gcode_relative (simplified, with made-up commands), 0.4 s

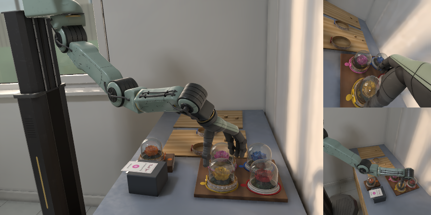R 727 -291 119, 0 -1 -100, 70 71 0, 106, tips 20 -7 148, 27 119 150, 5 118 150, -16 119 145. Base. Camera 750 -1186 550, -22 94 -27, 97 21 -8

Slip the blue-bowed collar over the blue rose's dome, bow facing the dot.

G91 G1 X-6.2 Y40.9 Z22.9 A0.1 B-0.1 C-7.3 S106.2
